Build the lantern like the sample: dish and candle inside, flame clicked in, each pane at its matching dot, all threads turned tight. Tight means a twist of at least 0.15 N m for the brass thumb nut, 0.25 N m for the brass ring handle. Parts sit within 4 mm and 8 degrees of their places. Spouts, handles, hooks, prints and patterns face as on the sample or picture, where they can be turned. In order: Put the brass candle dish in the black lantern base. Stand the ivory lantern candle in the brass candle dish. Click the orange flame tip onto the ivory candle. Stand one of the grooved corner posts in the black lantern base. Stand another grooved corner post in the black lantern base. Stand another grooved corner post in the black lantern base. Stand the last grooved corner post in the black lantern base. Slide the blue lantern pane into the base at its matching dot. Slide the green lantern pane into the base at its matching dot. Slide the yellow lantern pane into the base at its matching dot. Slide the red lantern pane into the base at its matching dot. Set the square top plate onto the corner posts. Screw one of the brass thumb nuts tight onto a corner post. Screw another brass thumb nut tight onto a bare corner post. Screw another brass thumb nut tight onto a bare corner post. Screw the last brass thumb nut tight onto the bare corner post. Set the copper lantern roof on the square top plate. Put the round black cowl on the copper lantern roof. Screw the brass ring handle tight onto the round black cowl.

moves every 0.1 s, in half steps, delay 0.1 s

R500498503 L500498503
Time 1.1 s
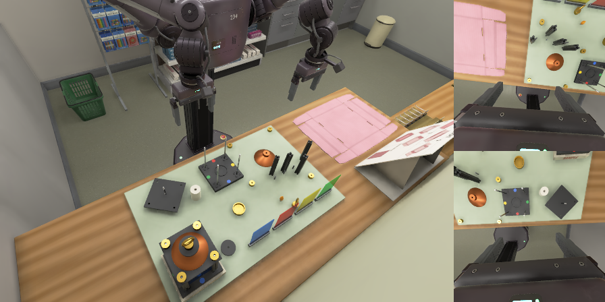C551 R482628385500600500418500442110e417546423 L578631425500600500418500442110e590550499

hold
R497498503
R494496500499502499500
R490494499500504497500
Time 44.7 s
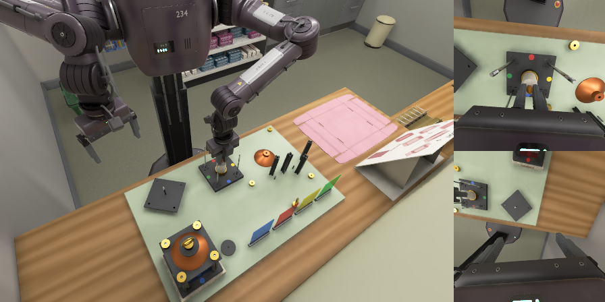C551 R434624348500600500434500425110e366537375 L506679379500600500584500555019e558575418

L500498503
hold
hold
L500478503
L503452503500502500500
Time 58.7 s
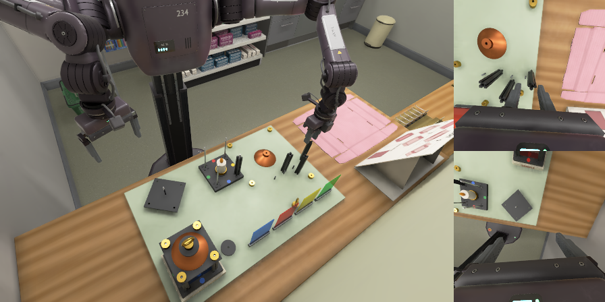C551 R434624348500600500434500425110e366537375 L592667400500600500584500555034e582567467

L501506504499446499500
L503510506500430500500
L506518503500432500500
L504530501500444500500
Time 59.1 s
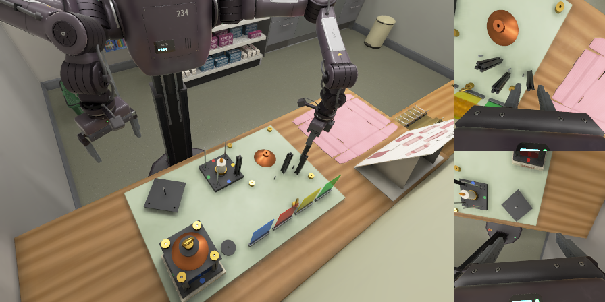C551 R434624348500600500434500425110e366537375 L593669401500600500552500585034e582569468

L500544503500468500500
L499552501
L499540501500498500500
L499524501500500500475
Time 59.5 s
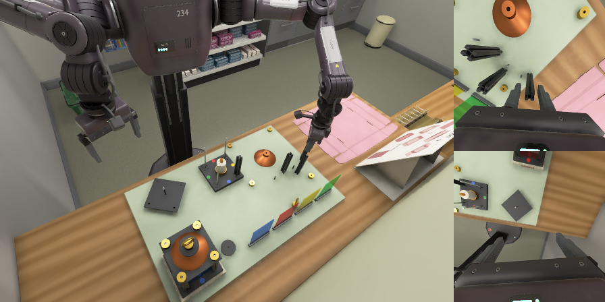C551 R434624348500600500434500425110e366537375 L594679400500600500534500594034e582573465

L497510503
hold
L497498503
hold
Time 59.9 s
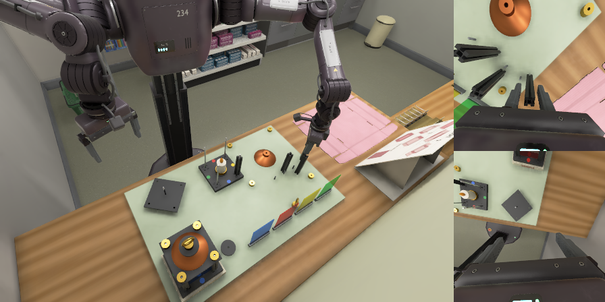C551 R434624348500600500434500425110e366537375 L594681401500600500534500594026e582575464

hold
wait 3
L497498500500500500504
L496498499
hold
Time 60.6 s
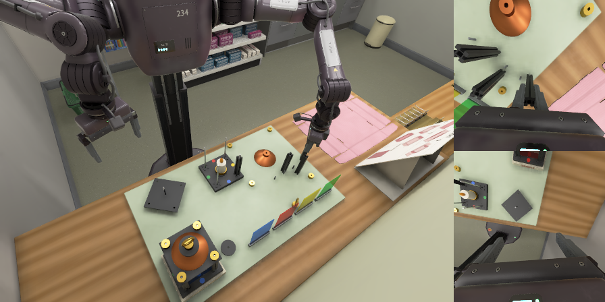C551 R434624348500600500434500425110e366537375 L594681400500600500534500594016e582575464

hold
hold
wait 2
L497476503e499488499
L492452503e500478508
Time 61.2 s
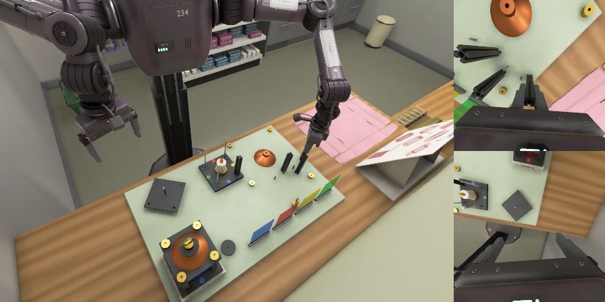C551 R434624348500600500434500425110e366537375 L594681400500600500534500594016e582575464

L472430500499506499500
L448418499500512500500
L422428496500516500500
L401446495503520500500
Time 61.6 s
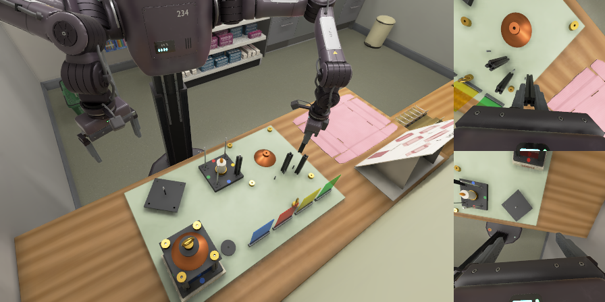C551 R434624348500600500434500425110e366537375 L586665400500600499540501592016e582570469

L394456494503522500500
L392458492500524500500e496480473
L391460494499524501500e493472468
L392460495501524501500e490464456
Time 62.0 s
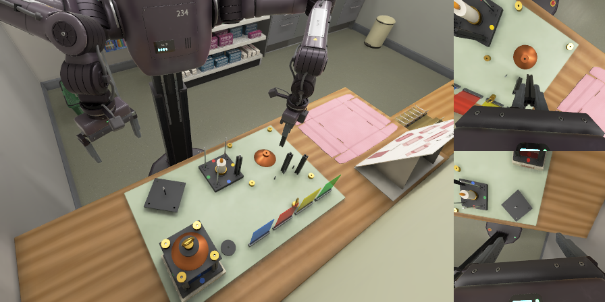C551 R434624348500600500434500425110e366537375 L562656398501600500555500583016e581566467

L391458496501524501500e484460448
L391458494501522501500e478450442
L392460495501522501500e471446438
L394458494499524501500e467454439
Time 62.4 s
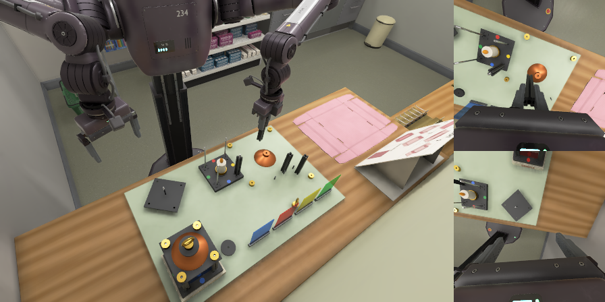C551 R434624348500600500434500425110e366537375 L538647397501600500569499572016e578557457

L394458494499524501500e457448438
L397464496501522501500e450446437
L409484498501518501500e456468439
L429504498500516503500
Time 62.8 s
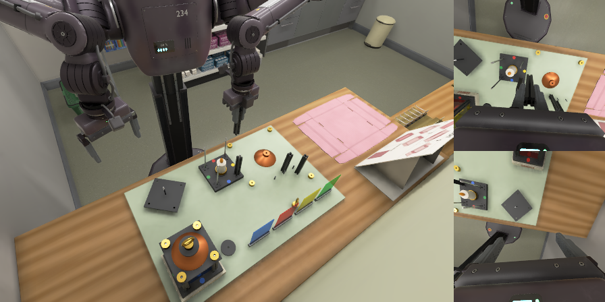C551 R434624348500600500434500425110e366537375 L515639395501600500581499559016e569545443

L462516499
L492520500
L503518503500500500500
L503512506
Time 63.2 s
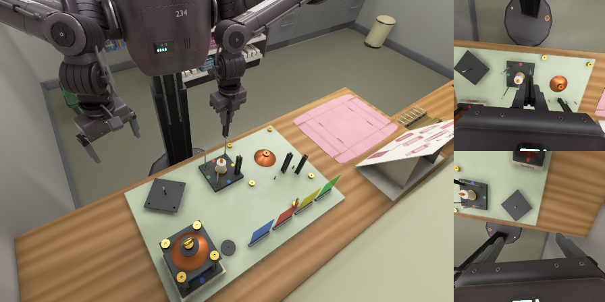C551 R434624348500600500434500425110e366537375 L508643395500600501584500554016e564545435

L500506503
hold
hold
hold
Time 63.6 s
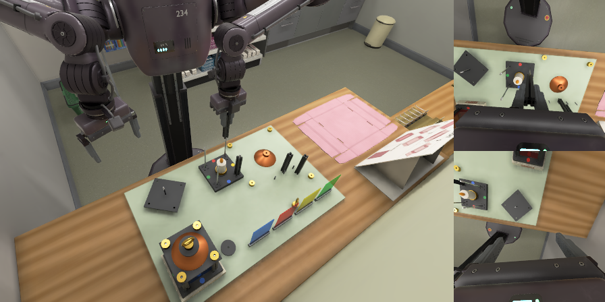C551 R434624348500600500434500425110e366537375 L508644395500600501584500554016e564546434

hold
hold
L503498506
L504498504
hold
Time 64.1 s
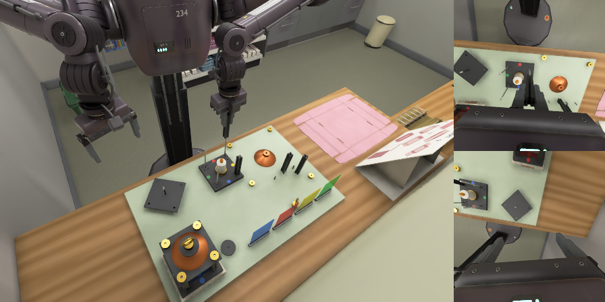C551 R434624348500600500434500425110e366537375 L509644395500600501584500554016e564546434

hold
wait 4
L500502503
L500506503
L503508503497500500500
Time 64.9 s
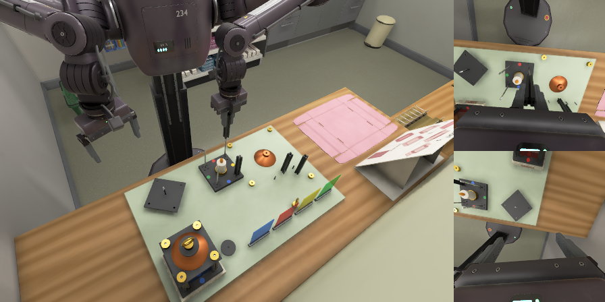C551 R434624348500600500434500425110e366537375 L509644395500600501584500554016e564546434

L503508503
L500508503
L500506503
L500504503
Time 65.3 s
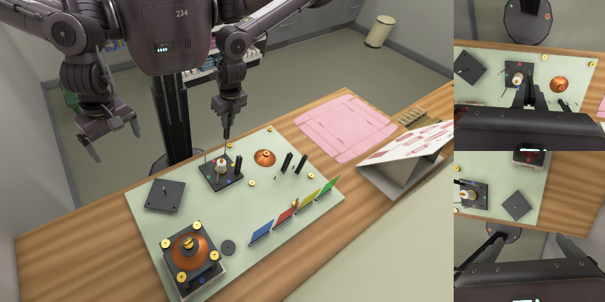C551 R434624348500600500434500425110e366537375 L509646395500600500584500554016e565547434

hold
hold
hold
L500520503
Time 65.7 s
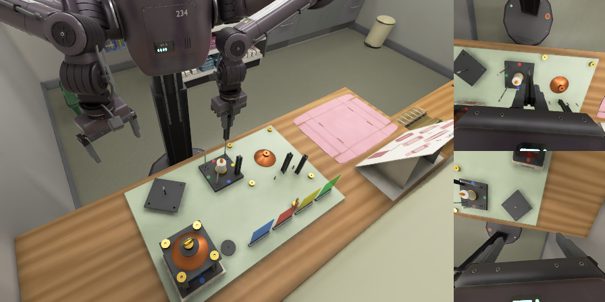C551 R434624348500600500434500425110e366537375 L509647395500600500584500554016e565547434

L501542501
L501562501
L499576501e494540469
L500582503e490542468
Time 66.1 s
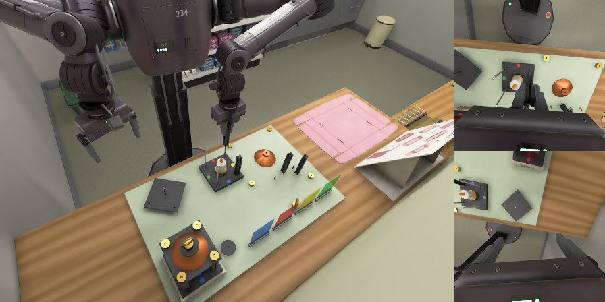C551 R434624348500600500434500425110e366537375 L509658395500600500584500554016e565552430

L500578503e491544472
L500564503
L501546504
L501528504500500497500
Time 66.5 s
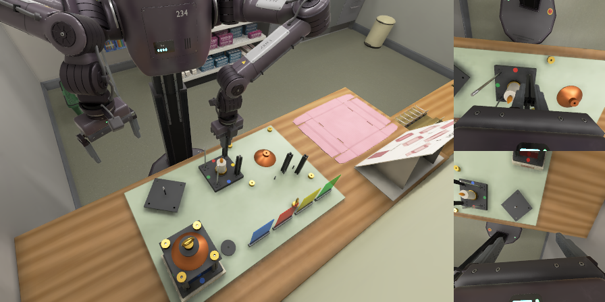C551 R434624348500600500434500425110e366537375 L509674395500600500584500554016e563561424

L501514501499500496500
L501506501500500500500
L500504503500500506500
L497504503500500508500
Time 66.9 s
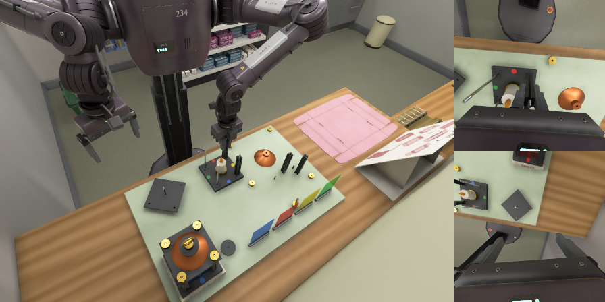C551 R434624348500600500434500425110e366537375 L509677395500600500584500554016e562564423

L497504503501500507500
L499498501497500503500
L499498501496500499500
L500498503500500497500
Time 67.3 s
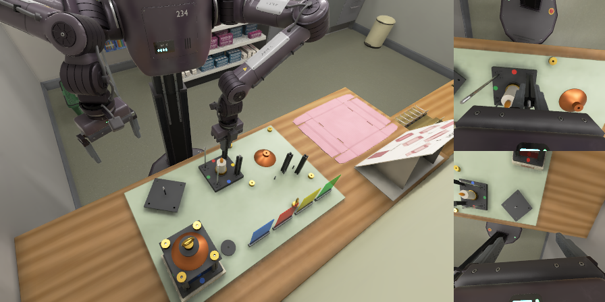C551 R434624348500600500434500425110e366537375 L509678395499600500584501554016e563565424

L501498504506500500500
L501500504503500500500
L500502503497500500500
hold
